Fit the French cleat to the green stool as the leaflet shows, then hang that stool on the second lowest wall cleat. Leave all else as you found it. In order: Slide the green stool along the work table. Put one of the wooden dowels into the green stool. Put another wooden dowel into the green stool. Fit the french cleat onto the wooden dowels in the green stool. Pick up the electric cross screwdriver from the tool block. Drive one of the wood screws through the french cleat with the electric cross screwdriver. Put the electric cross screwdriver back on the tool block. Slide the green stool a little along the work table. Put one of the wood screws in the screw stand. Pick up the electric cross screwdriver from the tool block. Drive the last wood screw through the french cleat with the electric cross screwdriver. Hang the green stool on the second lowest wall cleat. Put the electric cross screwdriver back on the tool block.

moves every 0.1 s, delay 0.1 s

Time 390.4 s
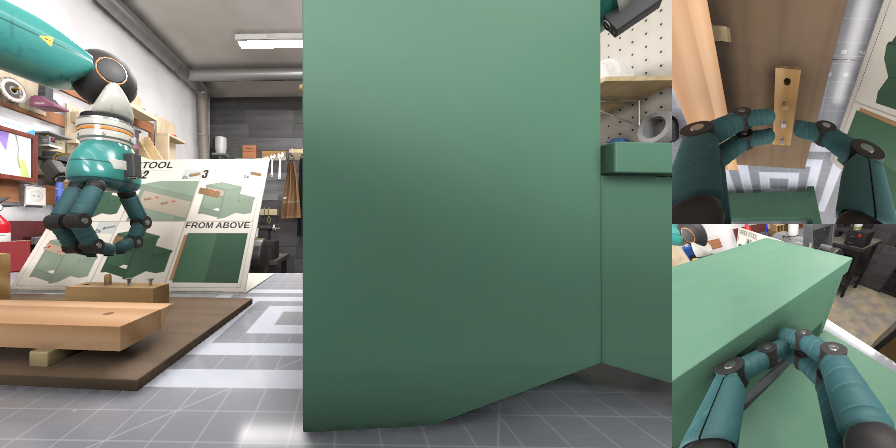C500 R544459332432547557564500577000t500498642i512502646m488501646e610474243 L427512345502600500506500600018t500518629i512483631m488484631e384444284 E525500

L499503500500501502500
L499502500
hold
hold
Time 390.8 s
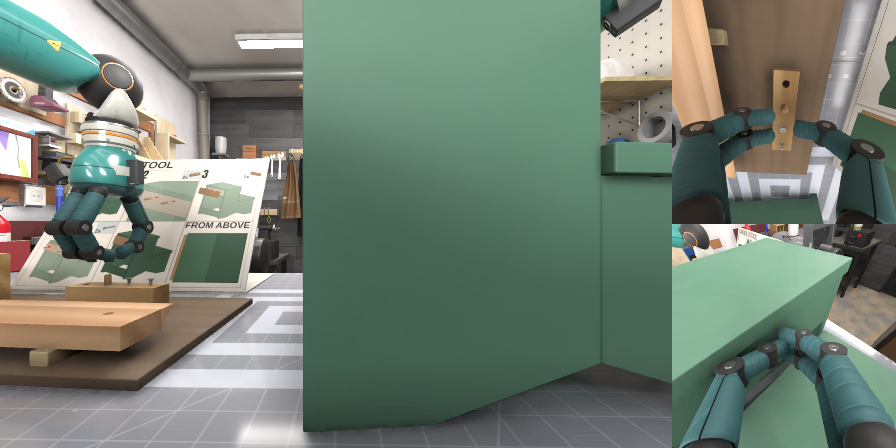C500 R544459332432547557564500577000t500498642i512502646m488501646e610474243 L427513345500600500507500600018t500518629i512483631m488484631e385444284 E525500

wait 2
L499507500
L499513500501500500500
L499514500
L499512500
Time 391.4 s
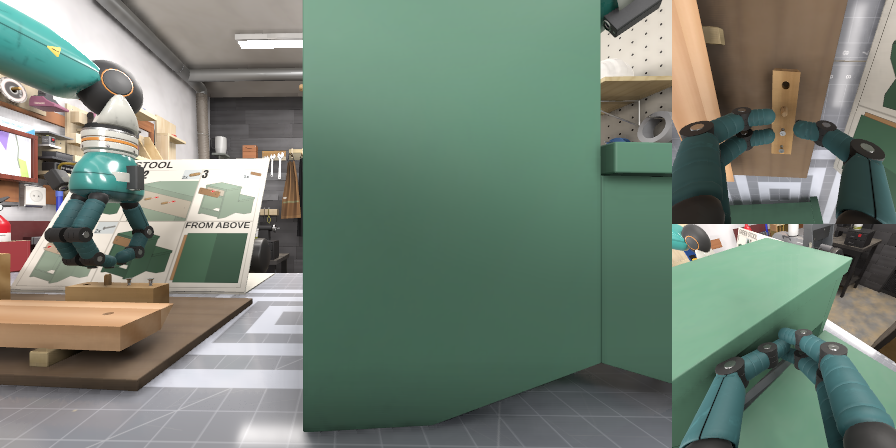C500 R544459332432547557564500577000t500498642i512502646m488501646e610474243 L427516345500600500507500600018t500518629i512483631m488484631e385444284 E525500

L499509500
L499508500
L499506500
L499503500
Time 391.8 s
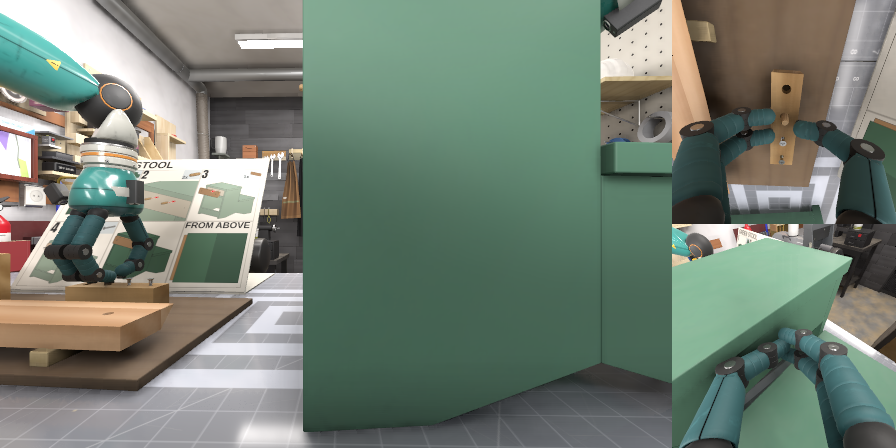C500 R544459332432547557564500577000t500498642i512502646m488501646e610474243 L427520345500600501507500600018t500518629i512483631m488484631e386444285 E525500

hold
L499501500t500497500i500504500m500504500
Lt500496500i500505500m500505500
Lt500496500i500505500m500505500
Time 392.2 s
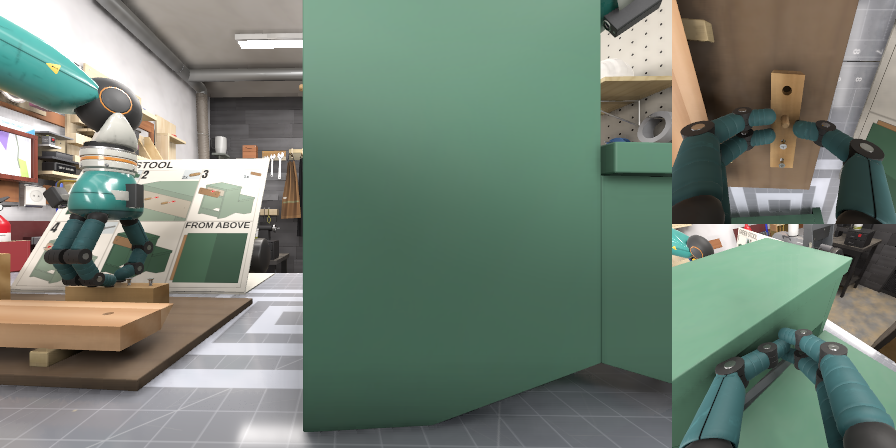C500 R544459332432547557564500577000t500498642i512502646m488501646e610474243 L427521345500600501507499600013t500516629i512486631m488486631e386444285 E525500

Lt500496500i500505500m500505500
Lt500497500m500503500
Lt500499500i500501500m500501500
Lt500499499i500502499m500502499
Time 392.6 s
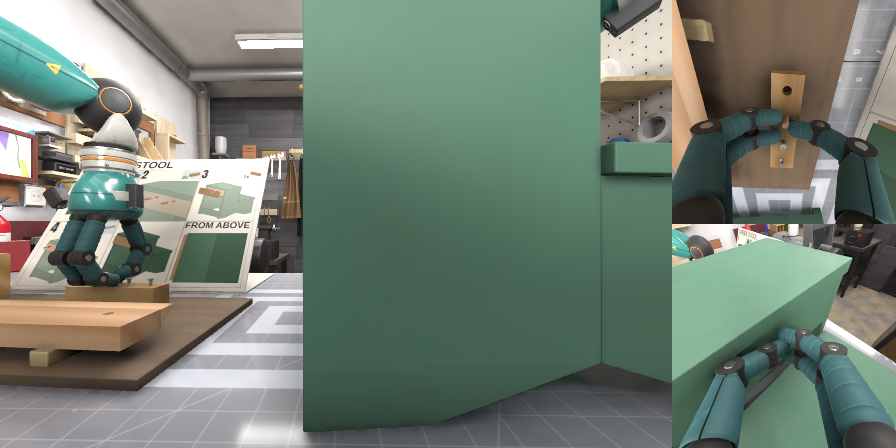C500 R544459332432547557564500577000t500498642i512502646m488501646e610474243 L427521345500600501507499600005t500512629i512490631m488490631e386444285 E525500

Lt500498500i500500499m500501500
Lt500499499i500502499m500502499
hold
Lt500499499
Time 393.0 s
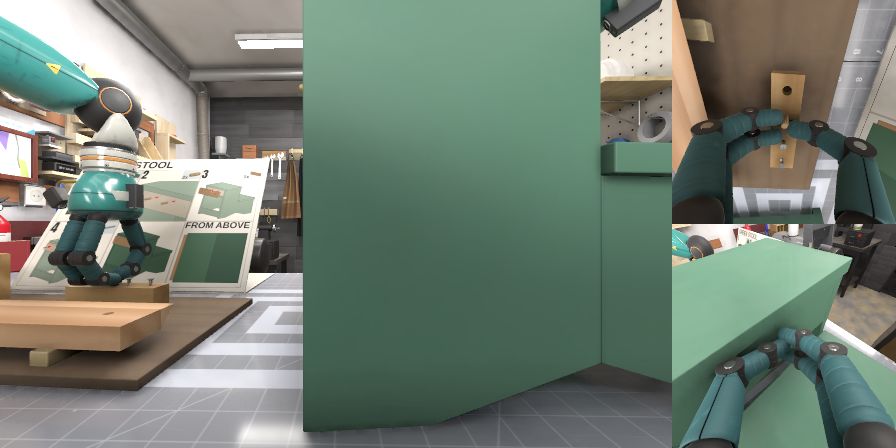C500 R544459332432547557564500577000t500498642i512502646m488501646e610474243 L427521345500600501507499600003t500511629i512491630m488492630e386444285 E525500

Lt500499500i500502500
Lm500501500
hold
Li500502499
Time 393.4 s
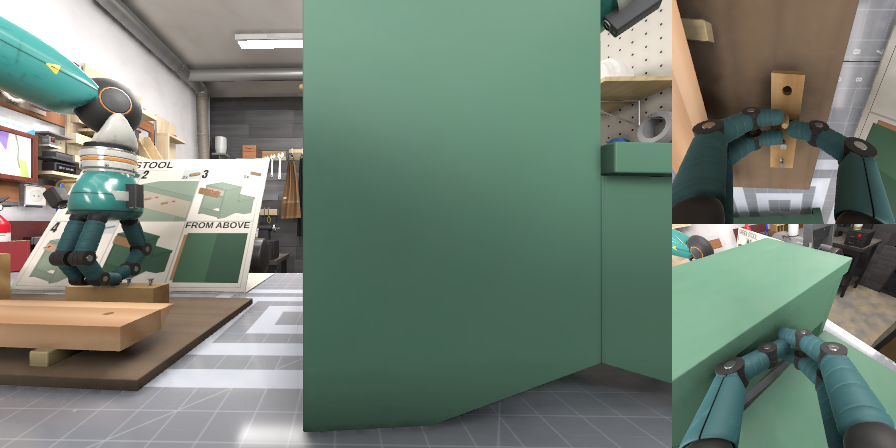C500 R544459332432547557564500577000t500498642i512502646m488501646e610474243 L427521345500600501507499600002t500511629i512492631m488493630e386444285 E525500

Lm500501500
hold
L499500501t500498500
L499497501
L499494500
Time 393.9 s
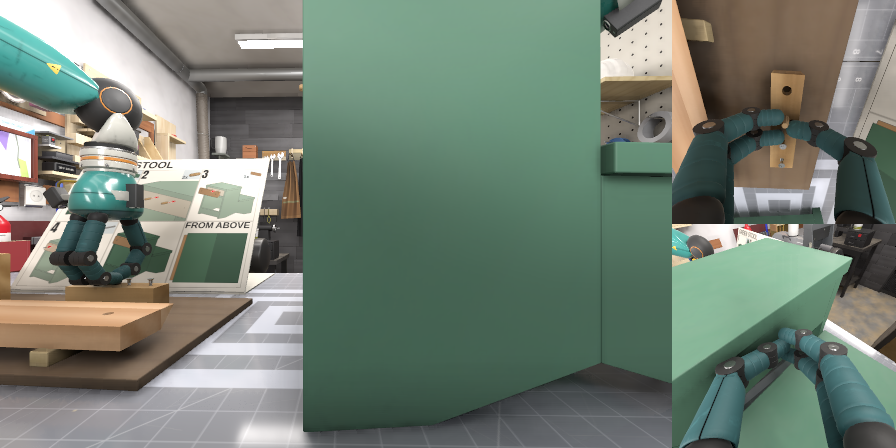C500 R544459332432547557564500577000t500498642i512502646m488501646e610474243 L427520345500600501507499600001t500511629i512492631m488493630e386444285 E525500

L499492500i500503499
L499491500
L499484500m500501500
L499475500500500499500
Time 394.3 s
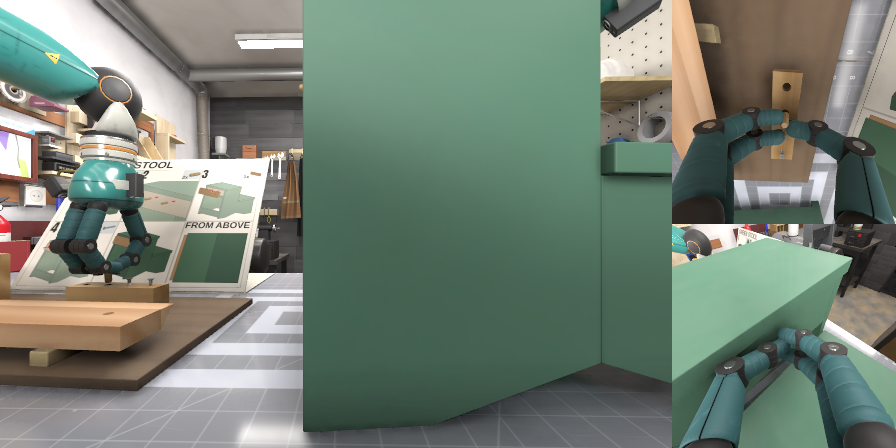C500 R544459332432547557564500577000t500498642i512502646m488501646e610474243 L427515345500600501507499600001t500511630i512492631m488494630e385444284 E525500

L500467498498496493500
L502464494497492488500
L505465490497490486500
L509468485497490485500
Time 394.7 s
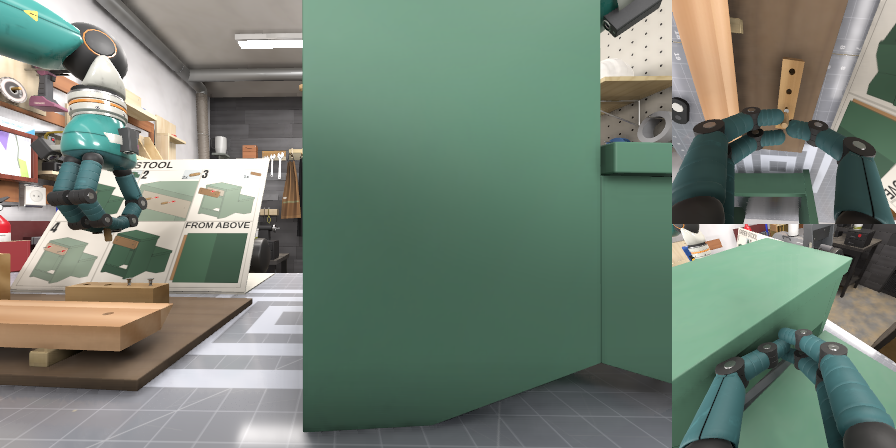C500 R544459332432547557564500577000t500498642i512502646m488501646e610474243 L428501343512599499499501600000t500511630i512492631m488494630e381447282 E525500

L511473482497491485500
L513477481496492485500e487528497
L514480481496492485500e490523496
L514483482496492485500e491526497
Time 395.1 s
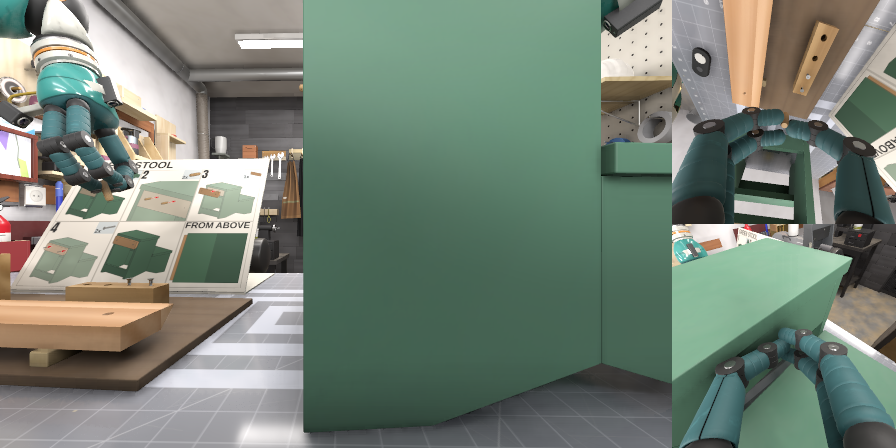C500 R544459332432547557564500577000t500498642i512502646m488501646e610474243 L436488334538592498485509598000t500511630i512492631m488494630e372464280 E525500

L514486484496492484500
L515487485496493484500
L515488487495493484500
L515489489495493484500
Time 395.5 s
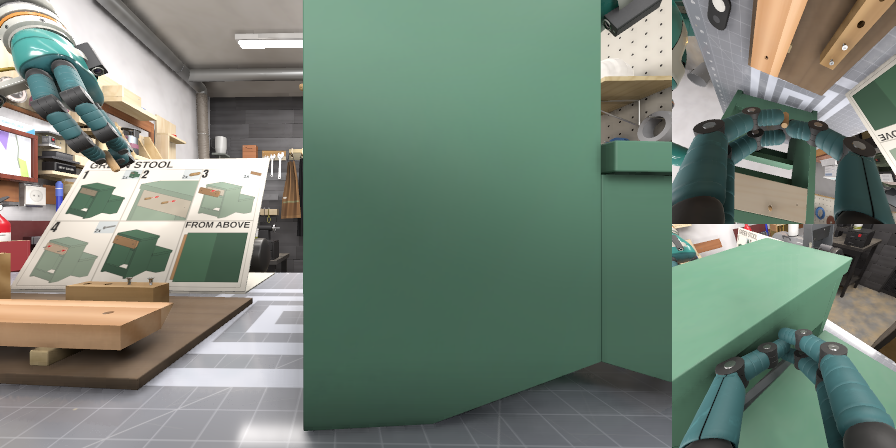C500 R544459332432547557564500577000t500498642i512502646m488501646e610474243 L443482328557582498477518596000t500511630i512492631m488494630e369473279 E525500

L515489491495494483500
L515488491495494483500
L516488492495494484500
L516488494495495484500
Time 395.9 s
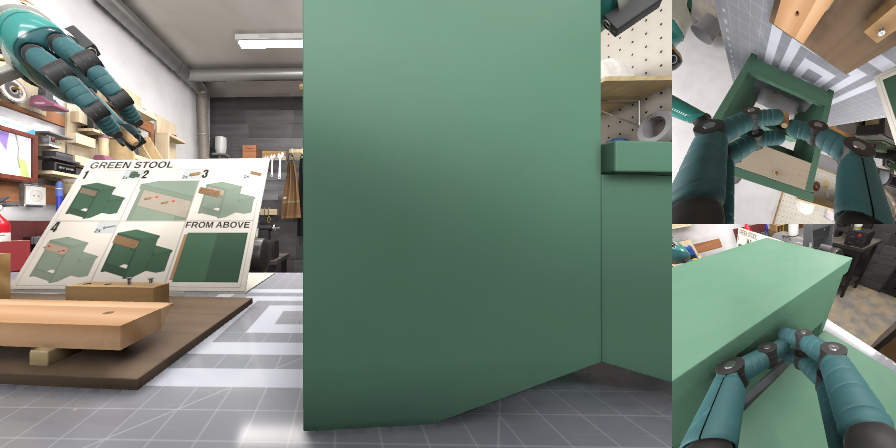C500 R544459332432547557564500577000t500498642i512502646m488501646e610474243 L450477324575566499474531591000t500511630i512492631m488494630e368483277 E525500

L517486495494495483500
L518485495494495483500
L520483494494495483500
L521483494494495484500
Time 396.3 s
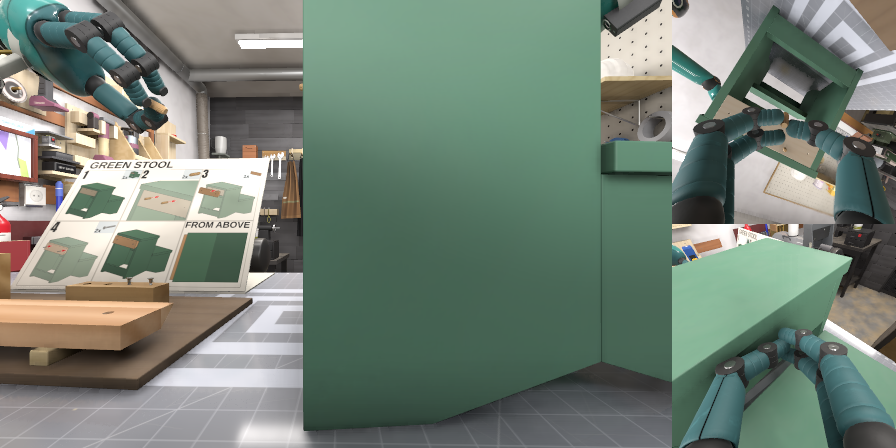C500 R544459332432547557564500577000t500498642i512502646m488501646e610474243 L461469321591542501477547585000t500511630i512492631m488494630e368492276 E525500

L523483494493496484500
L526483495493496484500
L528484496493496484500
L529486496493496484500
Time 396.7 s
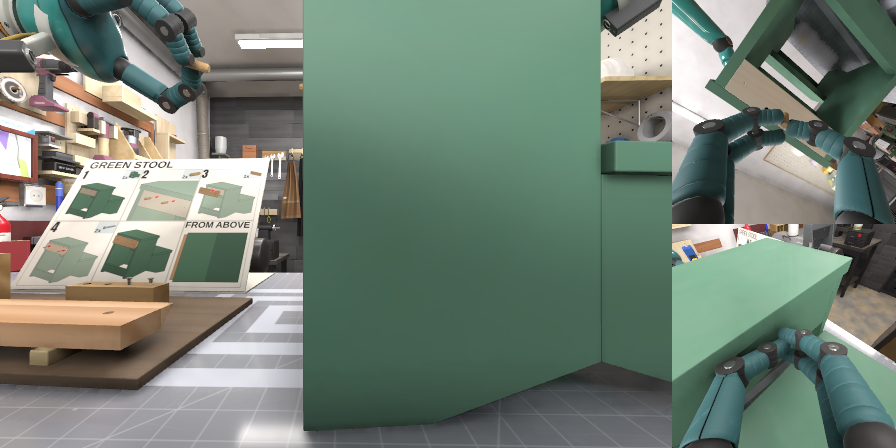C500 R544459332432547557564500577000t500498642i512502646m488501646e610474243 L473461319598520504484560578000t500511630i512492631m488494630e369494277 E525500

L526491498493497486500
L521496500494498489500
L516498500496498492500
L511499500497499495500
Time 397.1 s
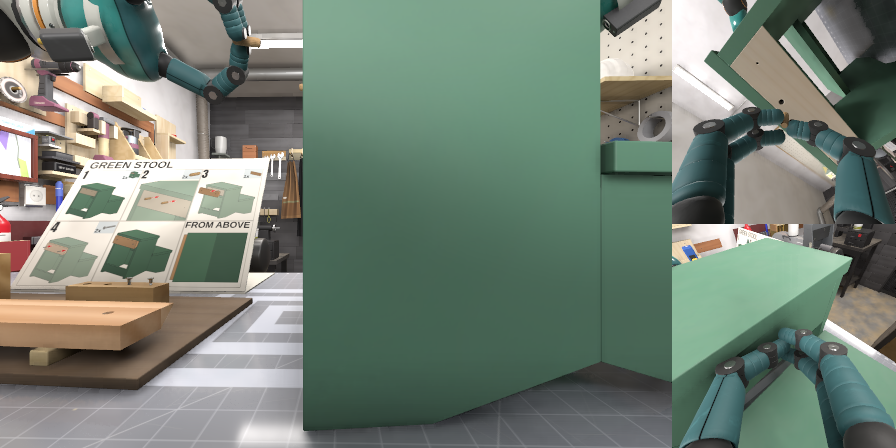C500 R544459332432547557564500577000t500498642i512502646m488501646e610474243 L483458318600504507492569572000t500511630i512492631m488494630e370495279 E525500

L506499500498499496500
L503499500
hold
hold
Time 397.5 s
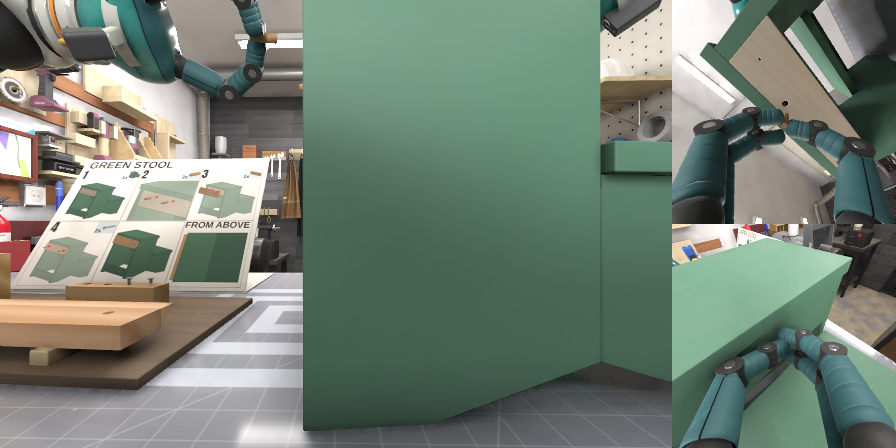C500 R544459332432547557564500577000t500498642i512502646m488501646e610474243 L486457318600501508494571571000t500511630i512492631m488494630e370494280 E525500

hold
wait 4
L505501500500502499500t500498499i500504498
L510502500500504498500i500504497
L512502501500504498500t500497498i500505497m500501499
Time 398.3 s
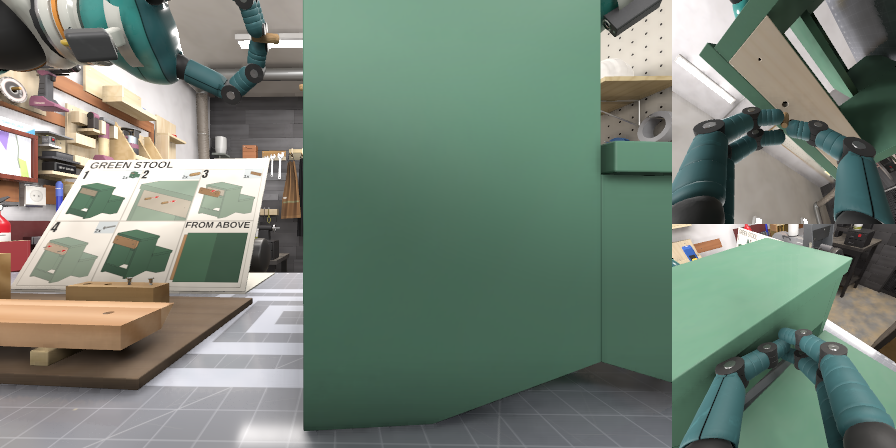C500 R544459332432547557564500577000t500498642i512502646m488501646e610474243 L487457318600500507495571571000t500511630i512492631m488494630e371494281 E525500

L511501501500504498500
L507501500
L503501501t500497499m500501500
L502500500
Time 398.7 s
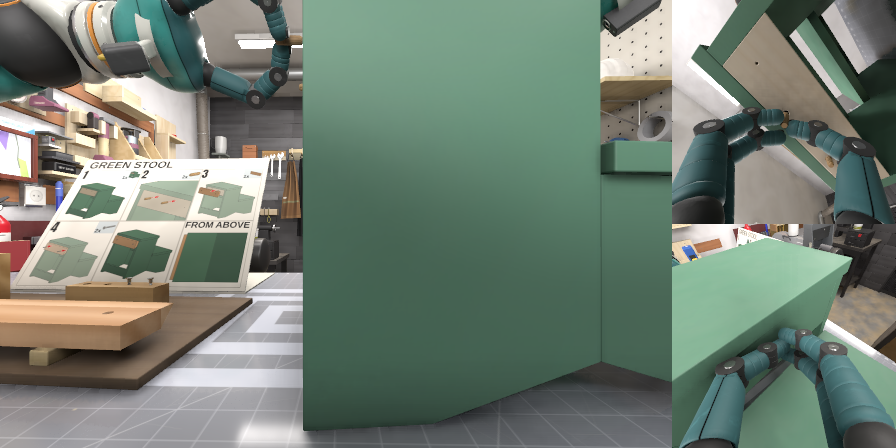C500 R544459332432547557564500577000t500498642i512502646m488501646e610474243 L492458318600498502500571571000t500511629i512492631m488495629e375495286 E525500

L502500500
L503500500
L502500501
L501500500
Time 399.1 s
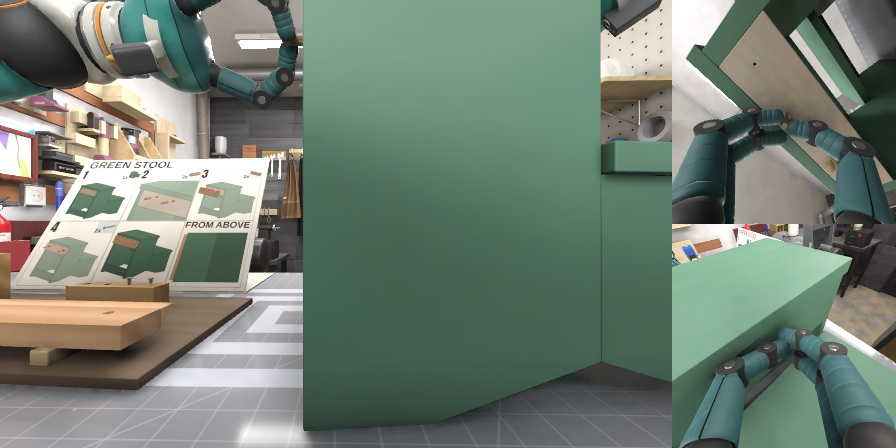C500 R544459332432547557564500577000t500498642i512502646m488501646e610474243 L493458318600498502500571571000t500510630i512493630m488496629e375494287 E525500

L500500500t500498499i500503498
hold
hold
Li500503499
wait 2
L500500500t500495497i500505498m500502499
L502501500t500492495i500508496m500504498
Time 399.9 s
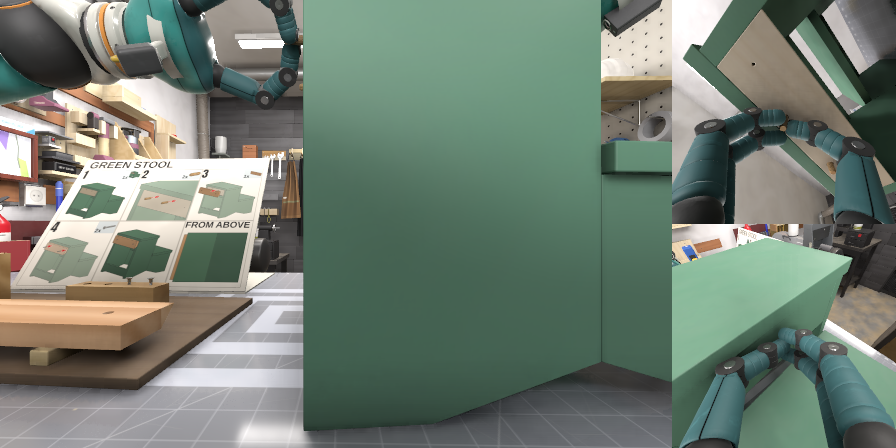C500 R544459332432547557564500577000t500498642i512502646m488501646e610474243 L494458318600498502500571571000t500510629i512493630m488496629e375494287 E525500

L503500499t500491494i500508495m500505497
L502500499t500494496i500505497m500503498
L501499499t500499500i500499500m500499500
Lt500503501i500495502m500497501
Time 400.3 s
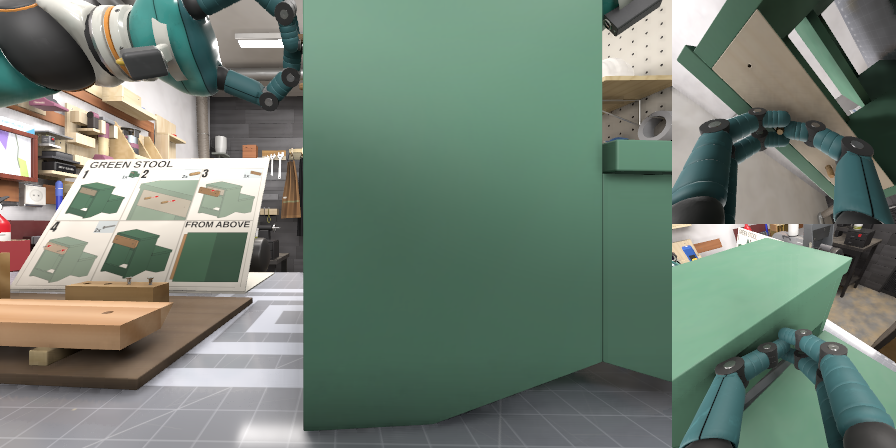C500 R544459332432547557564500577000t500498642i512502646m488501646e610474243 L495459318600498502500571571000t500508627i512498628m488498628e375493287 E525500

Lt500504501i500494502m500496501
Lt500505501i500493502m500495501
Lt500505501i500494501m500494501
L499500500t500508501i500491501m500490501
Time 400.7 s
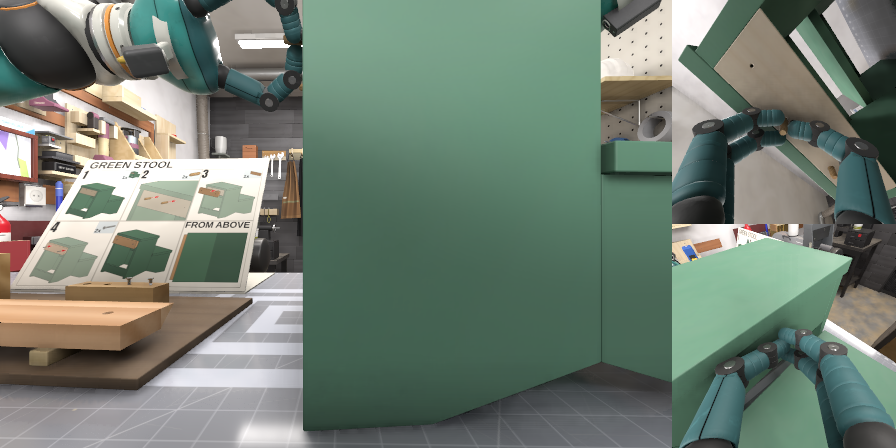C500 R544459332432547557564500577000t500498642i512502646m488501646e610474243 L495458318600498502500571571003t500513629i512491630m488494629e375493288 E525500

Lt500505501m500491502
Lt500502500m500493501
hold
L498500500
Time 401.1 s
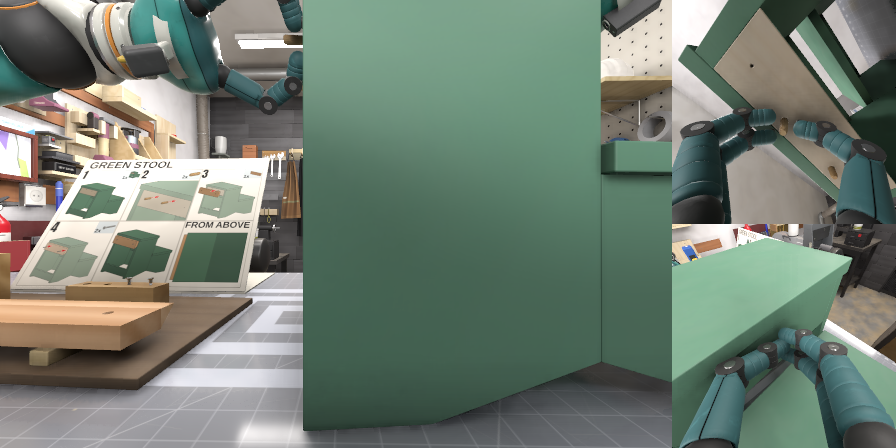C500 R544459332432547557564500577000t500498642i512502646m488501646e610474243 L495458318600498502500571571017t500518629i512484630m488484630e375493288 E525500

L494500500
L489500500
L487500500
L487499501
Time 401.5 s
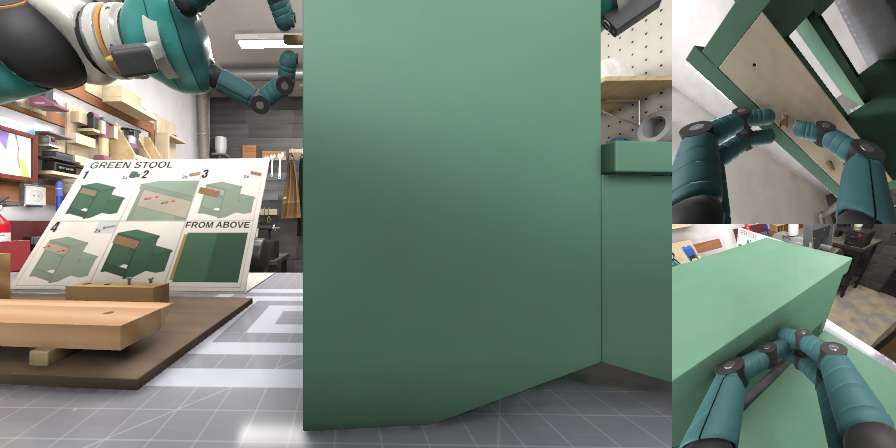C500 R544459332432547557564500577000t500498642i512502646m488501646e610474243 L492458318600498502500571571017t500517629i512483631m488484630e375494286 E525500

L490501503500499500500
L494503507500498500500
L498504510500497501500
L500504512500496502500
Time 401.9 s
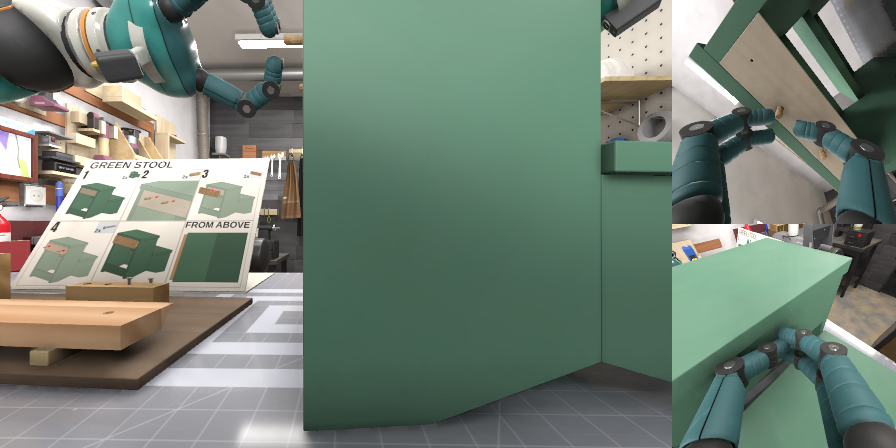C500 R544459332432547557564500577000t500498642i512502646m488501646e610474243 L489459320600498504498571571017t500517629i512483631m488484630e373496284 E525500

R494500500 L503503508
R493500500 L505502503
R492500500 L505500501
R491500500 L506500501e504499505
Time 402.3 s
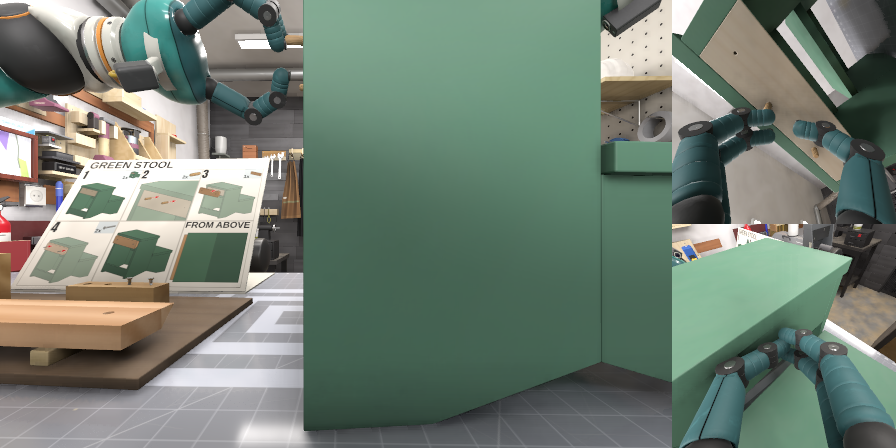C500 R544459332432547557564500577000t500498642i512502646m488501646e610474243 L491460323600500507495570571017t500517629i512484629m488484630e374493285 E525500

R490500500 L507501501i500500502e504498505
L507501502i500499503
R489500500 L508501502i500498505
R488500500 L509501502i500498506
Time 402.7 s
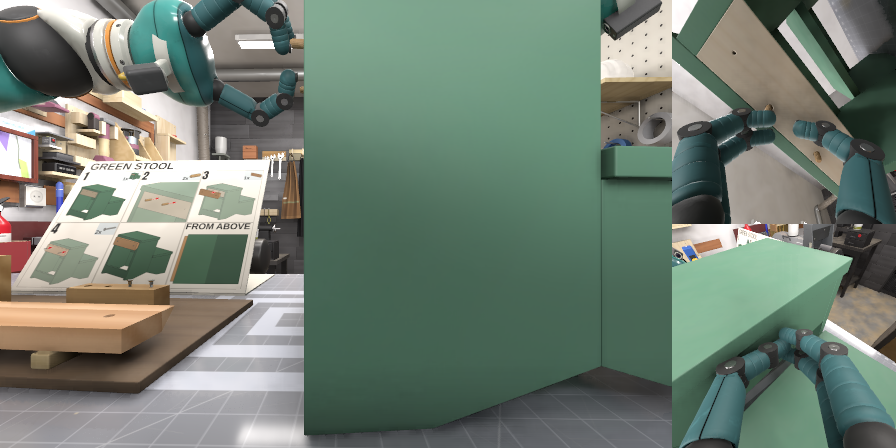C500 R545460332432546557564500577000t500499642i512503646m488501646e610475243 L493460323600500506496570571016t500517629i512485626m488484630e375494287 E525500

L510502502i500498507
R487500500 L510502502i500497508
L509502503i500496509
Li500495510
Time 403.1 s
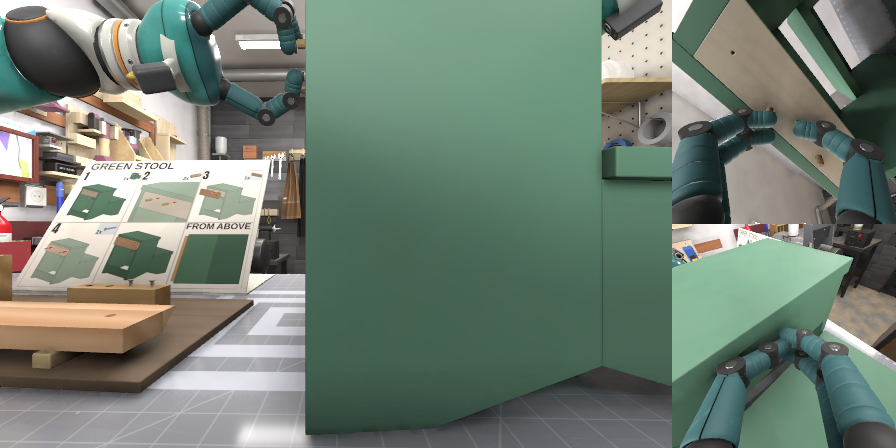C500 R545460332432546557564500577000t500499642i512503646m488501646e610475243 L494460323600500506496570571016t500517629i512485626m488484630e376493288 E525500

Li500495511
Li500494511
Li500493512
Li500493512
L507502503i500492513
R491500501 L498502502i500491513
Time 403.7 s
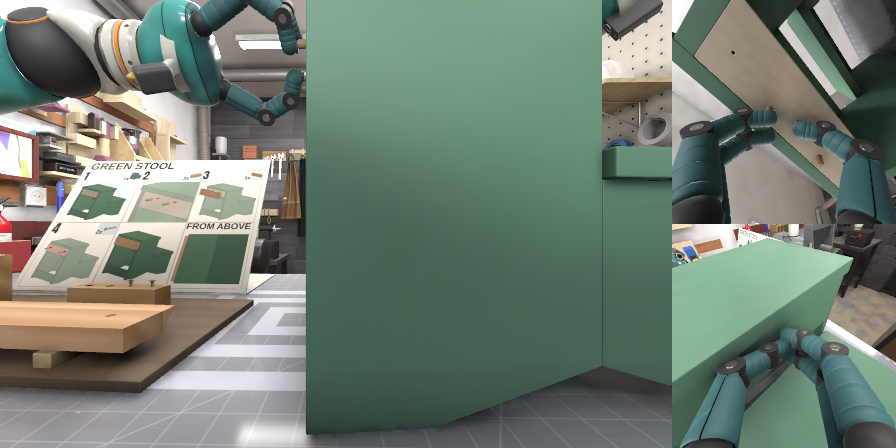C500 R545460332432546557564500577000t500499642i512504646m488501646e610475243 L493460323600499506496570571016t500517629i512485628m488484630e376493288 E525500

R494500501 L487502501
R495500501 L479501500
R495500500 L475500498i500497501
L482500499i500504493
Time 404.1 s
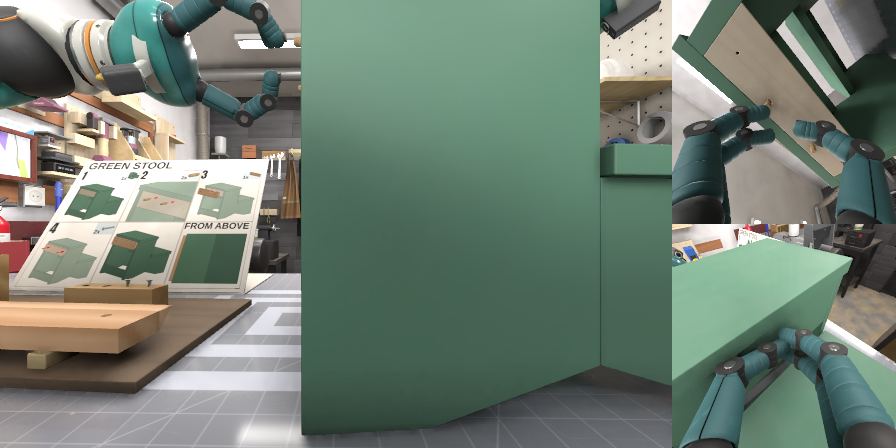C500 R544460332432546557564500577000t500498642i512502646m488501646e610474243 L486461323600500507495570571020t500517629i512477640m488484630e373496283 E525500

Li500506492
Li500505493
hold
Lt500501501i500500499m500499501
Lt500507507i500493506m500493507
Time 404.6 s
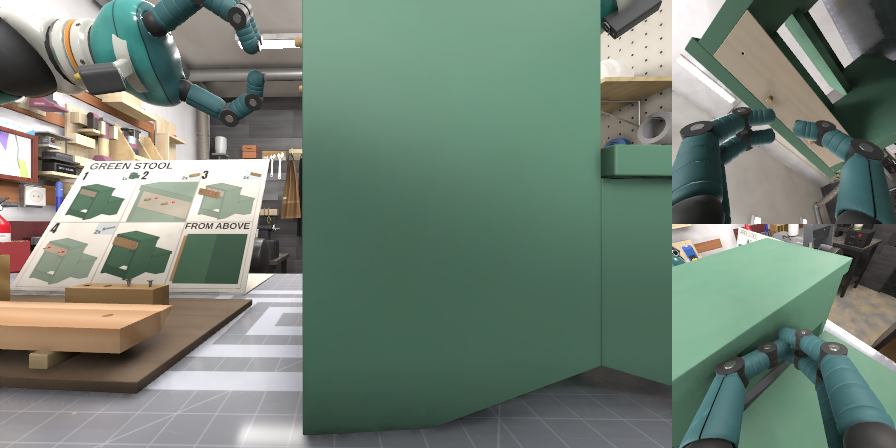C500 R544460332432547557564500577000t500498642i512502646m488501646e610474243 L484461323600500507495570571017t500518629i512484631m488484630e372498281 E525500

Lt500522516i500476516m500476516
Lt500541517i500456517m500456517
Lt500546510i500451509m500451509
Lt500533502
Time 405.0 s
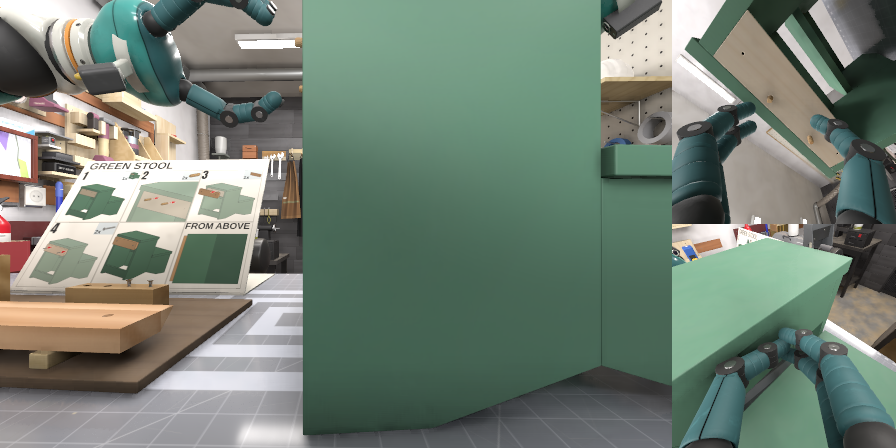C500 R544460332432547557564500577000t500498642i512502646m488501646e610474243 L484461323600500507495570571079t500547647i512452649m488452649e372498281 E525500

Lt500520497i500483497m500483497
Rm500499499
Rt500496501i500497499m500500499
Rm500499499 L495501499500500501500t500496500i500503500m500503500
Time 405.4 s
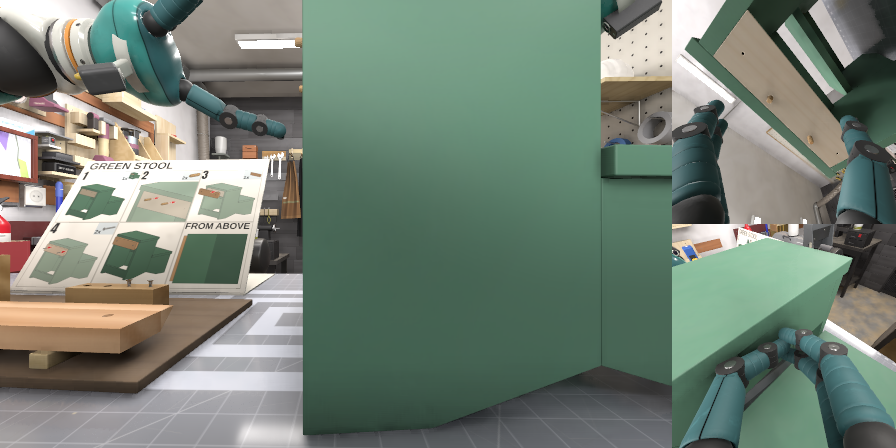C500 R544460332432547557564500577000t500498642i512502646m488501646e610474243 L484461323600500507495570571126t500574646i512426647m488426647e372498281 E525500

Rm500499499 L478505497504500506500t500488500i500512500m500512500
Rt500497502i500497499m500498499 L461510495507501512500t500488500
L455518493509502516500t500490499i500510499m500510499e491508481
L457525492509502517500t500493499i500510499m500510499
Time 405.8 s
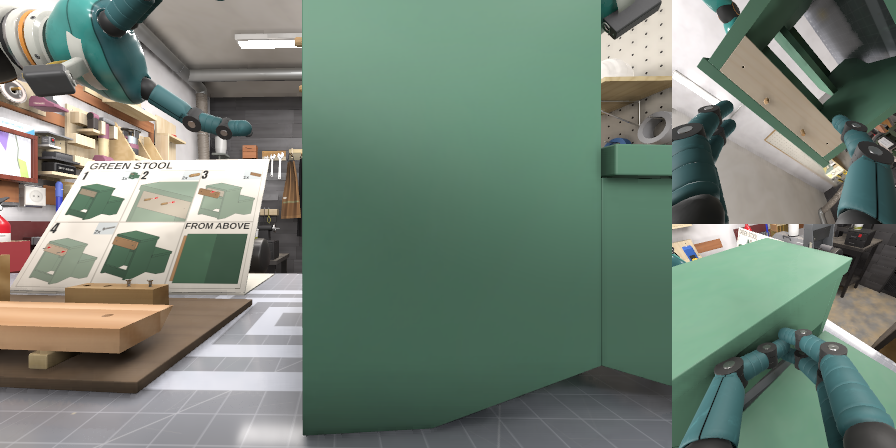C500 R544460332432546557564500577000t500498641i512502646m488501645e610474243 L470465320599515506486562577106t500562646i512439647m488439647e368500274 E525500

L460529492508502517500t500495500i500511500m500511500
L463529492508503516500t500495500i500505500m500505500
L468528494508504516500t500494500i500504500m500504500
L471526495507504517500t500502500
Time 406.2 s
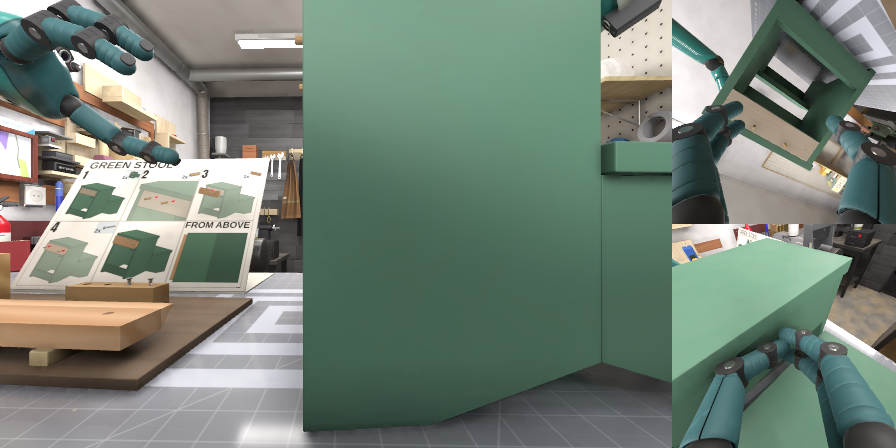C500 R544459332432546557564500577000t500498642i512502646m488501645e610474243 L455478317593537505476547585090t500555646i512448647m488448647e365503266 E525500

L473523496507504517500t500497501i500508500m500508500
L475519497507505517500t500497500i500501500m500501500
L477516499507505517500t500494500i500504500m500504500
L479513499506505517500t500498499i500498500m500498500
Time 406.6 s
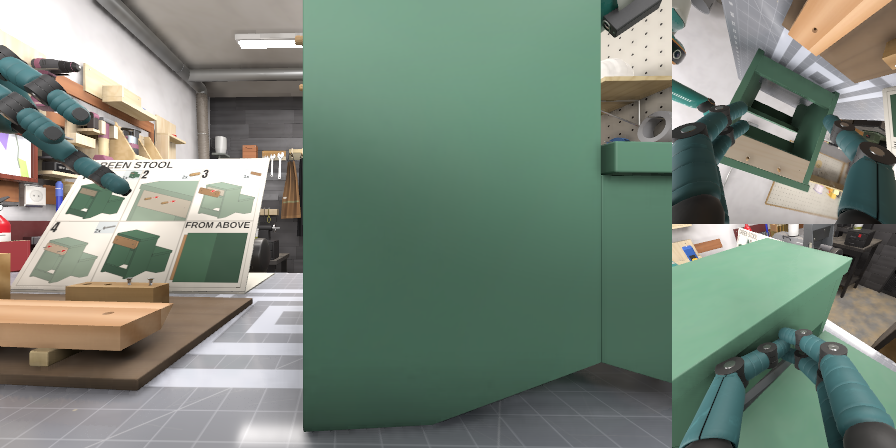C500 R544459332432546557564500577000t500498642i512502646m488501645e610474243 L443487316580559504472531591083t500552646i512452647m488452647e364500264 E525500

L481510500506506516500i500498500m500498500
L482508501506506516500
L484506501505506517500
L485505502505506517500
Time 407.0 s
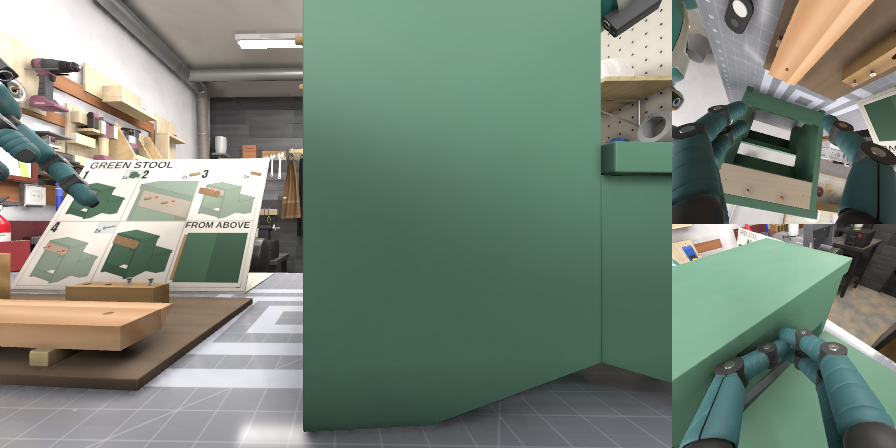C500 R544459332432546557564500577000t500498642i512502646m488501645e610474243 L435491316564577504475516596084t500551645i512450647m488450647e363493265 E525500

L485504502505506516500
L486504502504507516500
L488504502504507516500
L490505501504507516500
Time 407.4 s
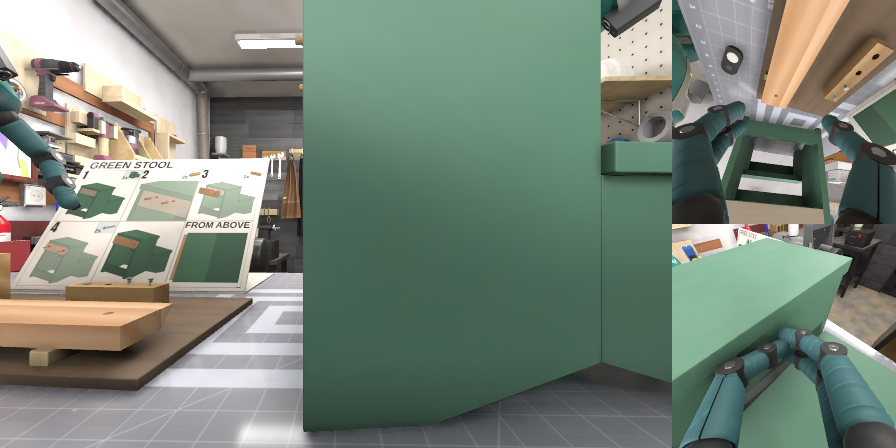C500 R544459332432546557564500577000t500498642i512502646m488501645e610474243 L429493317544590504483504598085t500551645i512450647m488450647e363485268 E525500

L491507501504507517500
L491509501504508517500e502479503
L493511500503508516500e501478500
L495513500503508515500e502483502
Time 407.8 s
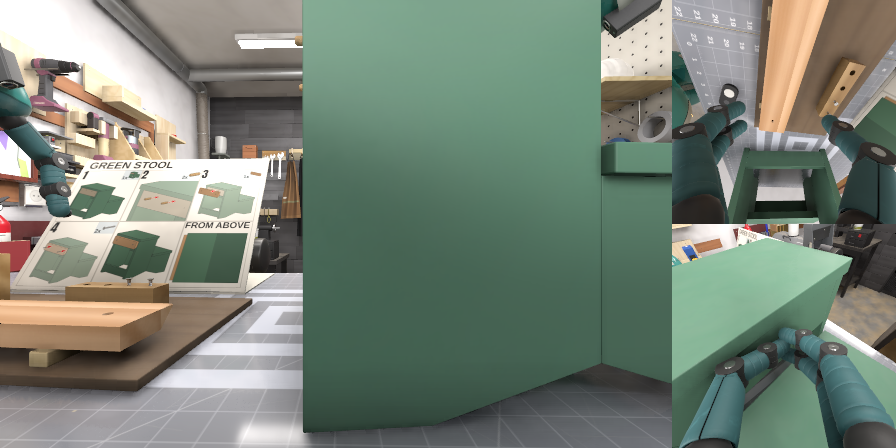C500 R544460332432547557564500577000t500498642i512502646m488501645e610474243 L425497317520598506495495600085t500551645i512450647m488450647e364477269 E525500

L497514500503507513500e502490503
L498514500502506510500e502491502
L499511500501504507500
L499508500501503505500
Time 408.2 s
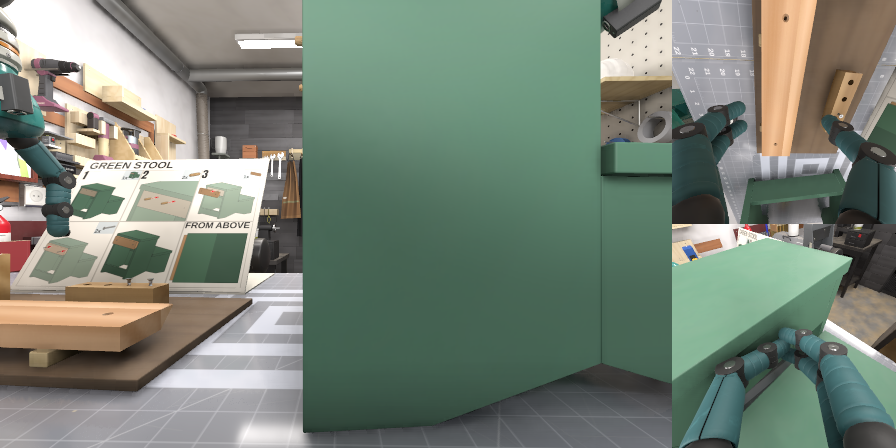C500 R544459332432546557564500577000t500498642i512502646m488501645e610474243 L424503317504600508505492600085t500551645i512450647m488450647e365472271 E525500

L499505500501502503500
L499503500
L499502501500500501500
hold
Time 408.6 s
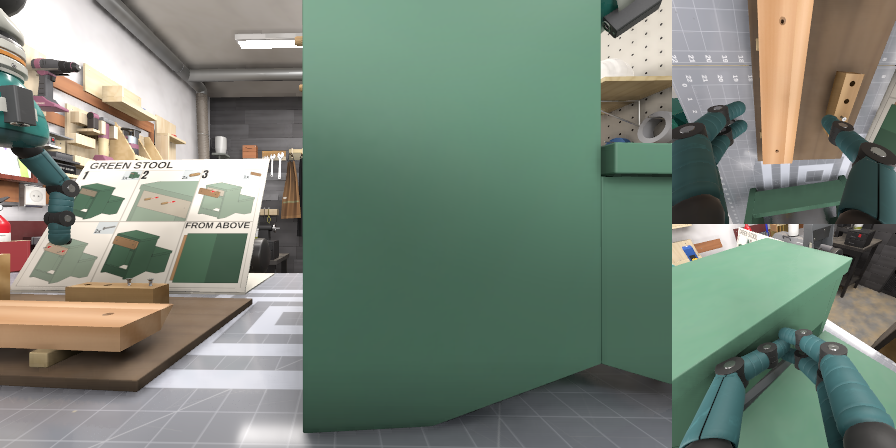C500 R544459332432546557564500577000t500498642i512502646m488501645e610474243 L424504317502600508507492599085t500551645i512450647m488450647e365472271 E525500

L499500500
hold
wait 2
L499511500t500498500i500501500m500501500
L500521499t500499500i500501500
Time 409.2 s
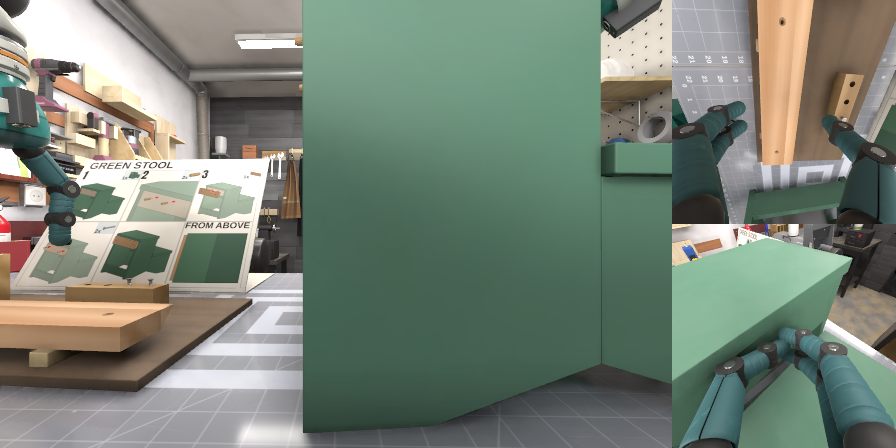C500 R544459332432546557564500577000t500498642i512502646m488501645e610474243 L424504317501600508507492599085t500551645i512450647m488450647e365471271 E525500

L500524499t500494500i500504500m500504500
L500523500t500497500i500503500m500503500
L500519500t500495500i500504500m500504500
L499514500501500499500t500500501i500501500m500501500
